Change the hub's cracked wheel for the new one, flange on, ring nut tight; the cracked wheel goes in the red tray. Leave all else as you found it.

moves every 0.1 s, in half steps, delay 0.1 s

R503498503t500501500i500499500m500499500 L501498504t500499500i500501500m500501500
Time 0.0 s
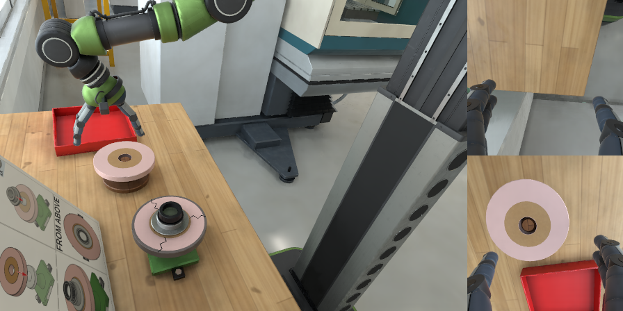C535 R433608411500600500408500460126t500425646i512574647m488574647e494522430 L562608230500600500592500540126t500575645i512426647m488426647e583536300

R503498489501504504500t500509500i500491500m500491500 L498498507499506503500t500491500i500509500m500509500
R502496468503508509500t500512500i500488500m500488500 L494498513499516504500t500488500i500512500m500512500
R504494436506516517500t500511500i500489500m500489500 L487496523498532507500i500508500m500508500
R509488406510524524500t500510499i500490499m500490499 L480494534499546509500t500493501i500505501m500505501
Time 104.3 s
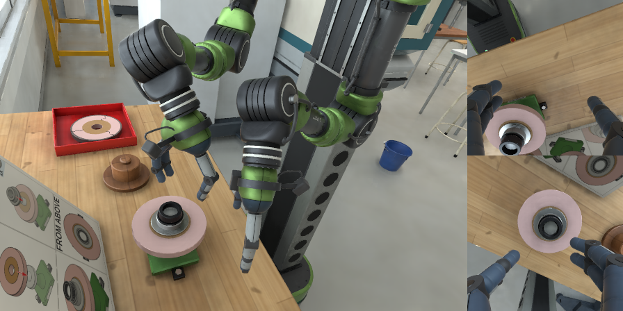C535 R486591358500600500415500552068t500456645i512542647m488542646e499556447 L516602341500600500501500400117t500568645i512434647m488434646e577577411

R518466509
R508484506
hold
hold
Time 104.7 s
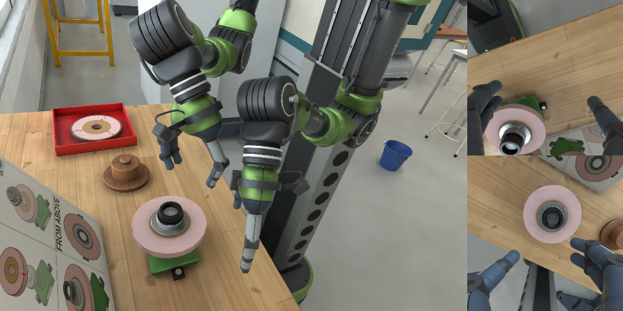C535 R489586360500600500415500552068t500456645i512542647m488542646e501557447 L516602341500600500501500400117t500568645i512434647m488434646e577577411

hold
hold
hold
hold
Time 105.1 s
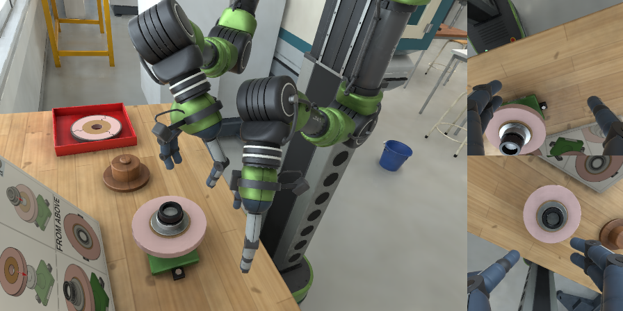C535 R489585360500600500415500552068t500456645i512542647m488542646e501557447 L516602341500600500501500400117t500568645i512434647m488434646e577577411

hold
hold
hold
hold
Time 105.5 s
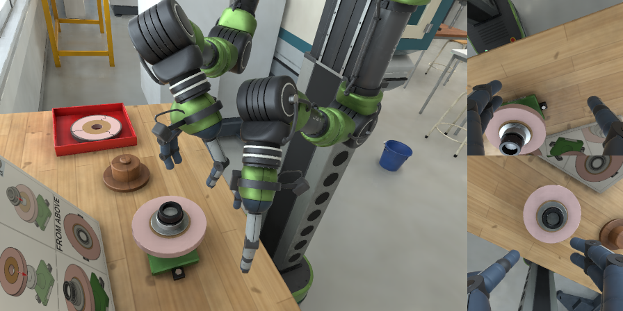C535 R489585360500600500415500552068t500456645i512542647m488542646e500557447 L516602341500600500501500400117t500568645i512434647m488434646e577577411

done
